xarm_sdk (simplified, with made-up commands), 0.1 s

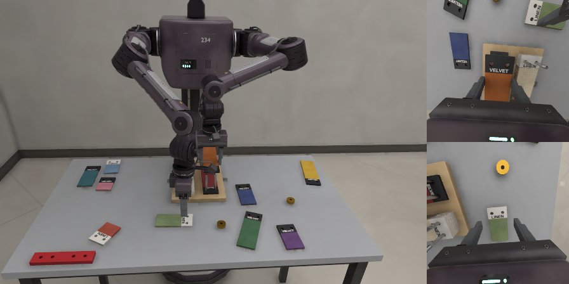R 581 -57 914, 0 0 -100, 100 -8 0, 70. L 407 40 968, 0 0 -100, -1 -100 0, 57. Base. Camera 1356 -55 1553, -88 10 -47, 9 100 3
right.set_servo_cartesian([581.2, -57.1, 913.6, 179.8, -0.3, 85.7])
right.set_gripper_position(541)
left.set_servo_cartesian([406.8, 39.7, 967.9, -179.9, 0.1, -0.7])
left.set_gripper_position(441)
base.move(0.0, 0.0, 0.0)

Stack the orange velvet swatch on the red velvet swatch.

right.set_servo_cartesian([581.2, -57.3, 913.6, 179.8, -0.2, 85.7])
left.set_servo_cartesian([405.0, 40.1, 966.3, -179.9, 0.1, -0.6])
left.set_gripper_position(366)
